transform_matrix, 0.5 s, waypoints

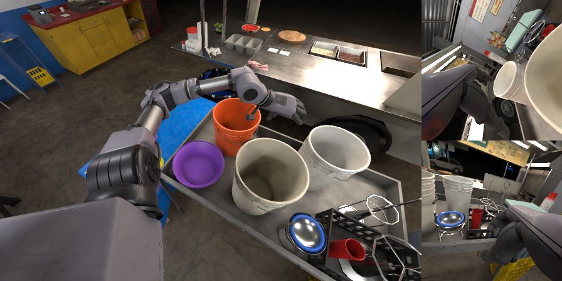R 500 -221 304, 4 43 -90, 93 31 19, 44, tips 15 17 124, 23 76 125, 5 76 125, -13 76 122, -34 77 109. L 545 435 442, 46 19 -87, -79 54 -30, 96, tips 15 12 123, 26 -105 124, 5 -106 125, -16 -106 122, -40 -102 103. Base. Head 79 54. Camera 174 71 893, 11 57 -81, 98 -20 0
right matrix: -0.363 0.931 0.045 0.500 0.849 0.310 0.428 -0.221 0.385 0.194 -0.902 0.304; gripper: 0.044; thumb: 0.015 0.017 0.124; index: 0.023 0.076 0.125; middle: 0.005 0.076 0.125; ring: -0.013 0.076 0.122; little: -0.034 0.077 0.109
left matrix: -0.411 -0.785 0.463 0.545 -0.820 0.541 0.189 0.435 -0.399 -0.302 -0.866 0.442; gripper: 0.096; thumb: 0.015 0.012 0.123; index: 0.026 -0.105 0.124; middle: 0.005 -0.106 0.125; ring: -0.016 -0.106 0.122; little: -0.040 -0.102 0.103
base: 0.000 0.000 0.000
head: 1.374 0.948

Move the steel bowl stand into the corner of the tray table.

right matrix: -0.363 0.931 0.047 0.500 0.849 0.309 0.429 -0.221 0.385 0.196 -0.902 0.304; ring: -0.014 0.076 0.122
left matrix: -0.411 -0.787 0.461 0.545 -0.819 0.540 0.192 0.435 -0.400 -0.299 -0.866 0.442
base: 0.004 -0.021 0.285
